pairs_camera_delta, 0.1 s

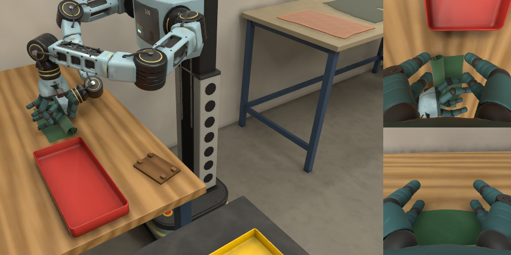R -535 -38 1237, -82 49 -30, -53 -46 71, 80, tips 19 -48 131, 19 48 131, -19 48 131, -19 -48 131. L -412 -39 1124, 0 83 55, -84 30 -45, 51, tips 19 34 131, 19 -33 131, -19 -33 131, -19 34 131. Base. Camera 685, 0 -84 -55

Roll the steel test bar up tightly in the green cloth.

R: position x=-26 y=+10 z=-12 rotation rx=-0.4 ry=-0.7 rz=+0.3 grip=+1 thumb thumb_x=+0 thumb_y=-1 thumb_z=+0 index index_x=+0 index_y=+0 index_z=+0 middle middle_x=+0 middle_y=+0 middle_z=+0 ring ring_x=+0 ring_y=+0 ring_z=+0 | L: position x=+0 y=+0 z=+0 grip=+1 thumb thumb_x=+0 thumb_y=+0 thumb_z=+0 index index_x=+0 index_y=+0 index_z=+0 middle middle_x=+0 middle_y=+0 middle_z=+0 ring ring_x=+0 ring_y=+0 ring_z=+0 | base forward=+0 left=+0 turn_left=+0.0
